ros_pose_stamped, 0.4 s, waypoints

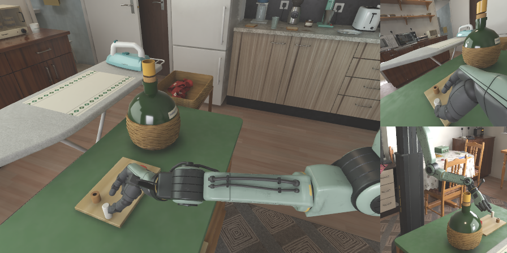R 712 120 78, 59 41 -70, 57 -82 0, 22, tips 20 28 149, 20 84 150, 8 52 90, -14 48 80. Camera 380 417 588, 30 -77 -56, -93 -36 1
pose: {position: {x: 0.7118, y: 0.1199, z: 0.0778}, orientation: {x: -0.880, y: -0.273, z: -0.372, w: 0.116}}
gripper: {position: 0.0216}
thumb: {thumb_x: 0.0196, thumb_y: 0.0277, thumb_z: 0.1487}
index: {index_x: 0.0201, index_y: 0.0845, index_z: 0.1504}
middle: {middle_x: 0.0083, middle_y: 0.0523, middle_z: 0.0900}
ring: {ring_x: -0.0137, ring_y: 0.0484, ring_z: 0.0796}

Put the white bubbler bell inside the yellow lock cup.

pose: {position: {x: 0.7256, y: 0.1306, z: 0.0603}, orientation: {x: -0.880, y: -0.272, z: -0.371, w: 0.116}}
gripper: {position: 0.0115}
thumb: {thumb_x: 0.0196, thumb_y: 0.0339, thumb_z: 0.1488}
index: {index_x: 0.0211, index_y: 0.0742, index_z: 0.1505}
middle: {middle_x: 0.0082, middle_y: 0.0524, middle_z: 0.0902}
ring: {ring_x: -0.0137, ring_y: 0.0484, ring_z: 0.0797}
